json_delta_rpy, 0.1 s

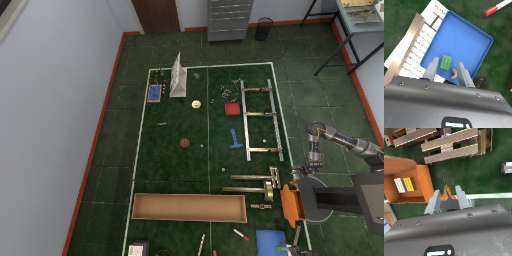R 420 -186 123, 21 23 -95, 3 -97 -23, 36. L 591 348 106, 44 11 -89, 26 -97 0, 45. Base. Camera 1119 -72 1584, 9 -37 -93, -99 0 -10

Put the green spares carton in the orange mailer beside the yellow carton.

{"left": {"position": {"x": -0.6, "y": 0.1, "z": -15.5}, "rotation": {"roll": 0.0, "pitch": -0.3, "yaw": -1.5}, "grip": 0.38}}
